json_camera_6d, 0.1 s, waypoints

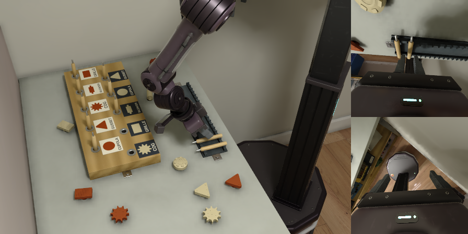R 233 -415 1598, 0 73 69, 48 -61 64, 110. L 95 43 1306, 54 47 70, -32 -65 68, 22. Base. Camera 1788, 0 -72 -69
{"right": {"position": [0.233, -0.415, 1.598], "rotation": [-0.879, -0.329, 0.346, 0.478, -0.605, 0.637], "gripper": 0.110}, "left": {"position": [0.095, 0.043, 1.306], "rotation": [-0.778, 0.595, 0.201, -0.324, -0.655, 0.683], "gripper": 0.022}, "base": [0.000, 0.000, 0.000]}

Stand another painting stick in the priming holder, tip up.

{"right": {"position": [0.233, -0.415, 1.598], "rotation": [-0.879, -0.330, 0.346, 0.478, -0.604, 0.638], "gripper": 0.110}, "left": {"position": [0.095, 0.054, 1.316], "rotation": [-0.781, 0.592, 0.199, -0.323, -0.655, 0.684], "gripper": 0.022}, "base": [0.000, 0.000, -0.001]}
